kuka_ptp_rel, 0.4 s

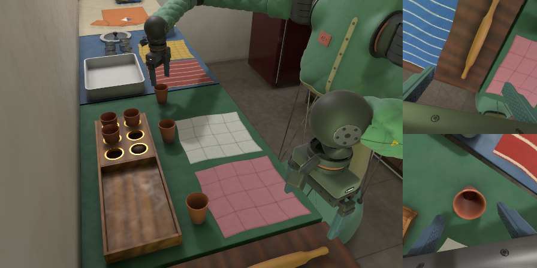R joints 88 61 -89 112 -92 89 -75, 715 -338 116, 0 0 -100, -81 -59 0, 86. L joints 95 72 -85 103 94 -98 32, 719 520 235, 0 0 -100, 0 -100 0, 110. Torso joints 561. Base. Camera 1077 771 709, -35 -71 -61, -90 44 0

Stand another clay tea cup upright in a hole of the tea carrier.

R: PTP_REL {A1 -3.10, A2 -0.13, A3 -0.79, A4 -0.32, A5 -2.53, A6 -3.16, A7 -0.03}
